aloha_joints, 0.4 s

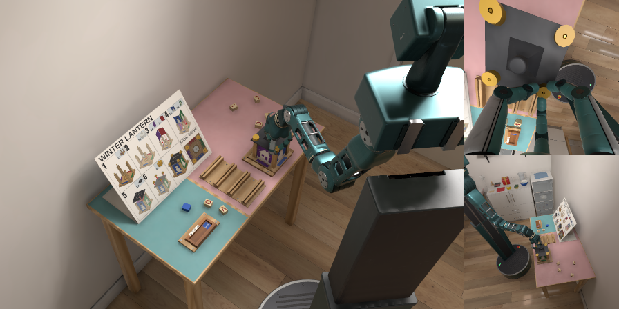R joints -16 13 84 13 -59 160, 502 141 137, 0 0 -100, -84 -54 0, 19, tips 0 -14 151, 17 10 153, -17 10 152. Torso joints 840. Base. Camera -589 433 1469, 62 -7 -78, -10 -99 1
[-0.275, 0.228, 1.468, 0.224, -1.027, 2.791, 0.13, 0.000, -0.014, 0.151, 0.017, 0.010, 0.153, -0.017, 0.010, 0.152, 0.840, 0.000, 0.000, 0.000]

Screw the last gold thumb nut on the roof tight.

[-0.277, 0.227, 1.470, 0.221, -1.032, 2.799, 0.18, 0.000, -0.020, 0.151, 0.021, 0.012, 0.153, -0.021, 0.012, 0.152, 0.840, 0.000, 0.000, 0.000]
